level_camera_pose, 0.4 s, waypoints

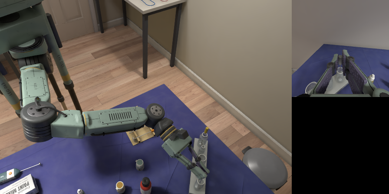R 185 663 273, 64 28 -72, -74 -1 -67, 10. Base. Camera 802, 0 74 67, 100 0 0
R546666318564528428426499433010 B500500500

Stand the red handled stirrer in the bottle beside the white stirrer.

R546667318564528428426499433021
